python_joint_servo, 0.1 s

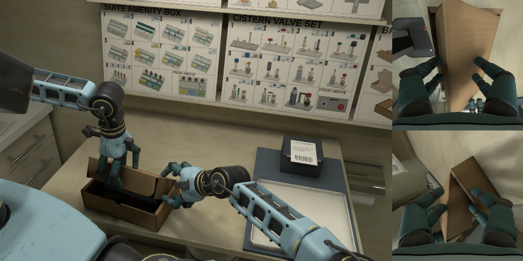R joints 71 67 -82 122 -82 33 3, 462 -76 93, 31 76 -57, -60 -31 -73, 46, tips 19 -31 131, 19 31 131, -19 30 131, -19 -30 131. L joints 116 26 -108 106 -72 77 72, 432 52 121, 6 -1 -100, 100 -3 6, 58, tips 19 37 130, 19 -37 131, -19 -37 131, -19 37 131. Torso joints 658. Base. Camera -126 -350 690, 79 28 -55, 35 -94 2
right.servo_j([1.236, 1.164, -1.426, 2.131, -1.433, 0.581, 0.046])
right.gripper.move(0.046)
right.move_thumb(0.019, -0.031, 0.131)
right.move_index(0.019, 0.031, 0.131)
right.move_middle(-0.019, 0.030, 0.131)
right.move_ring(-0.019, -0.030, 0.131)
left.servo_j([2.023, 0.462, -1.888, 1.842, -1.264, 1.344, 1.264])
left.gripper.move(0.058)
left.move_thumb(0.019, 0.037, 0.130)
left.move_index(0.019, -0.037, 0.131)
left.move_middle(-0.019, -0.037, 0.131)
left.move_ring(-0.019, 0.037, 0.131)
torso.move(0.658)
base.move(0.000, 0.000, 0.000)

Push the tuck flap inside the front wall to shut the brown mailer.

right.servo_j([1.230, 1.159, -1.432, 2.125, -1.441, 0.577, 0.041])
right.move_middle(-0.019, 0.052, 0.131)
right.move_ring(-0.019, -0.024, 0.130)
left.servo_j([2.012, 0.472, -1.931, 1.938, -1.355, 1.273, 1.353])
left.gripper.move(0.042)
left.move_thumb(0.019, 0.033, 0.130)
left.move_index(0.019, -0.032, 0.131)
left.move_middle(-0.019, -0.032, 0.131)
left.move_ring(-0.019, 0.031, 0.131)
torso.move(0.657)
